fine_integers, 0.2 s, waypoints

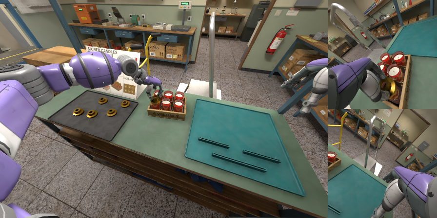R 497 -253 307, 0 0 -100, 100 0 0, 96, tips 15 -12 123, 21 106 124, 4 106 125, -13 107 122. L 568 222 125, -2 -3 -100, -81 58 0, 33, tips 15 -20 124, 24 -68 126, 6 -68 125, -10 -43 56. Base. Camera 139 26 509, 66 23 -72, 32 -95 0
49705,-25289,30654,22234,22163,8,9600,1497,-1205,12306,2110,10566,12423,396,10634,12532,-1253,10670,12162,56825,22194,12455,14246,-27680,308,3291,1481,-2026,12444,2416,-6844,12600,589,-6789,12529,-982,-4253,5575,0,0,0

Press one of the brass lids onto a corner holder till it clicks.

49782,-25337,30732,22308,22173,-25,9600,1492,-1200,12307,2113,10562,12425,393,10631,12533,-1256,10666,12164,56825,22194,13255,14258,-27704,411,5147,1475,-1153,12447,2418,-8064,12601,592,-8013,12529,-982,-4153,6075,16,-29,3
